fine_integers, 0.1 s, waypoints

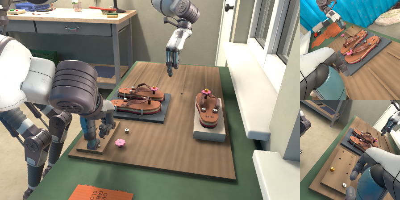R 620 -421 48, -1 0 -100, 3 100 0, 8, tips 24 38 133, 26 78 135, 8 55 93. L 752 67 101, 1 -1 -100, 13 99 -1, 47, tips 21 -12 154, 21 -104 155, 9 -54 93. Base. Camera 880 -910 464, -21 86 -47, 97 23 0
61971,-42066,4816,-457,-31352,-7,778,2379,3824,13339,2629,7824,13516,832,5460,9258,75204,6664,10116,1999,31268,-119,4713,2137,-1167,15366,2115,-10397,15458,890,-5443,9277,0,0,0

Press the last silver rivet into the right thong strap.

61924,-41871,4416,-460,-31358,-87,788,2392,3778,13340,2560,7815,13506,854,5404,9145,75199,6639,10193,1929,31278,-128,4822,2137,-1135,15363,2191,-10410,15462,892,-5449,9196,1,4,0
